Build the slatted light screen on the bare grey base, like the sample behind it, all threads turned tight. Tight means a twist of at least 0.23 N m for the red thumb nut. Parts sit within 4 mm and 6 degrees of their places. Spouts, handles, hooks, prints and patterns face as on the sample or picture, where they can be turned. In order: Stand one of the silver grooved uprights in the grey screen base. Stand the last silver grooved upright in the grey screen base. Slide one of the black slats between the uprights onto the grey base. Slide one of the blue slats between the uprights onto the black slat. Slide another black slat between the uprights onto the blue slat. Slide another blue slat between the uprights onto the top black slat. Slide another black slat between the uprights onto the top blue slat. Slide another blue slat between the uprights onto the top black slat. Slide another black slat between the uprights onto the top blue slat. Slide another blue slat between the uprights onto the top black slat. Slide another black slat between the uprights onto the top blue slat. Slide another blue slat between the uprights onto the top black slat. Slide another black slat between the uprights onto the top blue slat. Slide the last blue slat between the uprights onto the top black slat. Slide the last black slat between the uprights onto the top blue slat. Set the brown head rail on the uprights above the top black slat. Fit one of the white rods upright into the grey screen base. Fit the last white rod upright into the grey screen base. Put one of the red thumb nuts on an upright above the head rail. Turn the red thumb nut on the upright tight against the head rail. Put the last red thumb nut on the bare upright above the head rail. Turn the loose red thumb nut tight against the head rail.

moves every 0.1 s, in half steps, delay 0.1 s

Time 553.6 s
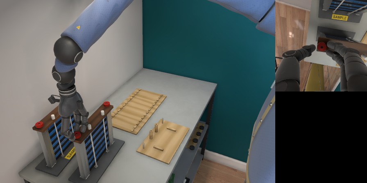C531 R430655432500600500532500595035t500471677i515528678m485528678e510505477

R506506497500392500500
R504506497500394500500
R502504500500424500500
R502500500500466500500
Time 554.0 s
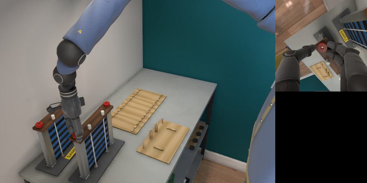C531 R431657432500600500447500585035t500471677i515528678m485528678e510497466

hold
hold
Rt500502499i500499500m500499500
Rt500506499i500496500m500496500
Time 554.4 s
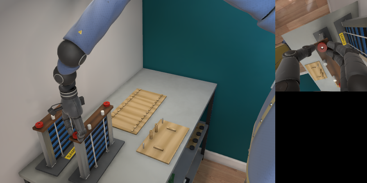C531 R431657432500600500441500580035t500471677i515528678m485528678e510496465

Rt500505500m500496500
Rt500504500i500496500m500496500
Rt500504500i500501500m500496500
Rt500504500i500501500m500496500
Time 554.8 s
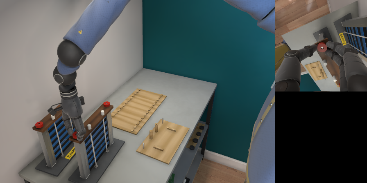C531 R431657432500600500441500581025t500477676i515525678m485524678e510496465

Rt500504500m500496500
Rt500499500m500496500
Rt500501500i500499500m500499500
Rt500504498i500496499m500498499
R501498496500502500500t500507498i500495499m500497499
R499498496500532500500t500506498i500496499e497526527
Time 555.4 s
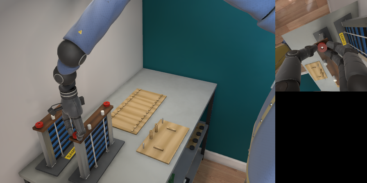C531 R431657432500600500441500581022t500479676i515525678m485521678e510496465

R497498494500574502500
R495498495500598502500m500496498
R495496497500606500500t500506498i500496499m500495498
R495498497500606500500t500507498i500495499
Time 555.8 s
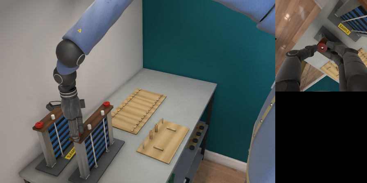C531 R430657432500600500492500600021t500479676i515525678m485521678e510502472

R495498497502608500500
R496496499502608500500
R496496499500608500500e496548531
R498496500500608500500m500495498
